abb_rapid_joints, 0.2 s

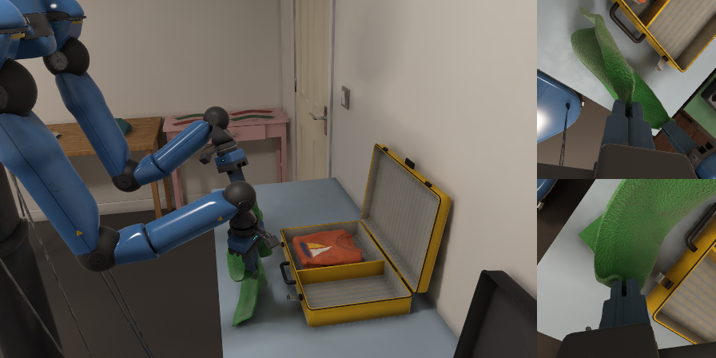R joints -8 10 99 11 -101 -128, 511 -113 192, 10 21 -97, 64 73 22, 3. L joints -7 11 116 17 -109 48, 514 97 300, 24 -31 -92, 48 -78 39, 5. Torso joints 809. Base. Camera 430 -1032 831, 13 91 -40, 99 -16 -4
T_ROB_R: MoveAbsJ [-7.8,10.2,98.6,11.3,-101.4,-128.4], vmax, fine, tool0;
T_ROB_R: g_MoveTo 2.9;
T_ROB_L: MoveAbsJ [-7.4,11.2,115.7,17.1,-109.0,47.8], vmax, fine, tool0;
T_ROB_L: g_MoveTo 4.6;
Set_torso [808.9];
Set_base [0.0,0.0,0.0];

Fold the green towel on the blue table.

T_ROB_R: MoveAbsJ [-5.6,10.9,101.3,13.8,-103.6,-122.6], vmax, fine, tool0;
T_ROB_R: g_MoveTo 1.0;
T_ROB_L: MoveAbsJ [-4.9,11.5,115.3,19.3,-109.2,54.3], vmax, fine, tool0;
T_ROB_L: g_MoveTo 1.6;
Set_base [-0.1,-0.1,0.0];
